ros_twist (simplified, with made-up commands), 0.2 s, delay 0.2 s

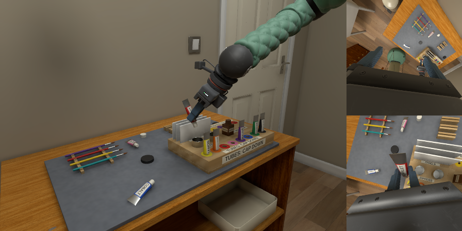R 578 -318 184, 59 -2 -81, -4 -100 0, 22. L 840 -37 625, 0 0 -100, 0 -100 0, 110. Camera 327 302 403, 44 -84 -31, -89 -45 -3

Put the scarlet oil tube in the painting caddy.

right_twist: {linear: {x: -0.130, y: -0.150, z: -0.024}, angular: {x: -0.12, y: -0.71, z: -0.38}}
right_gripper: {position: 0.020}
left_twist: {linear: {x: 0.000, y: 0.002, z: 0.000}, angular: {x: 0.00, y: 0.00, z: 0.00}}
left_gripper: {position: 0.110}
